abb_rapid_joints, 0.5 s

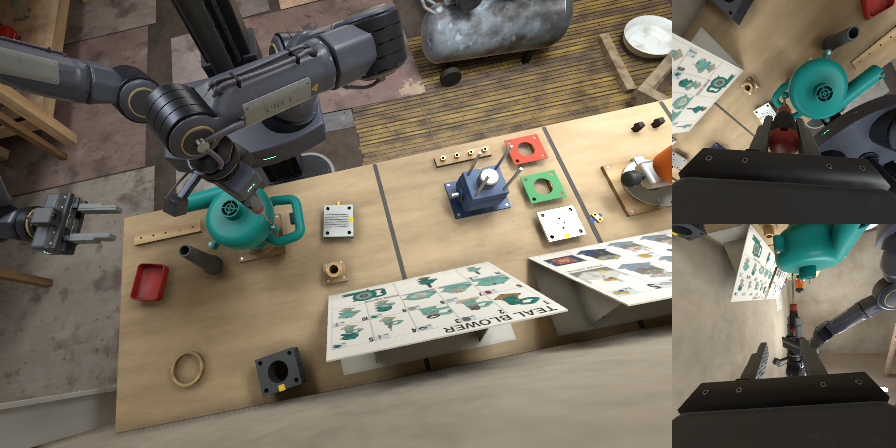R joints 52 22 27 106 54 83 -129, 405 -196 336, 18 98 -7, -98 18 -1, 45. L joints 12 45 77 82 -53 105 -165, 421 76 347, -1 0 -100, -73 -68 0, 32. Torso joints 526. Base. Camera 714 242 888, -36 -3 -93, 19 98 -10
T_ROB_R: MoveAbsJ [52.5,22.4,27.2,105.5,53.9,83.5,-128.9], vmax, fine, tool0;
T_ROB_R: g_MoveTo 45.2;
T_ROB_L: MoveAbsJ [12.1,45.5,76.8,81.6,-52.8,105.4,-165.0], vmax, fine, tool0;
T_ROB_L: g_MoveTo 31.8;
Set_torso [525.9];
Set_base [0.0,0.0,0.0];

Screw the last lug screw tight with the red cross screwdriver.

T_ROB_L: MoveAbsJ [9.2,38.1,65.6,81.7,-45.2,99.7,-109.3], vmax, fine, tool0;
T_ROB_L: g_MoveTo 27.7;
Set_base [0.2,0.2,0.0];
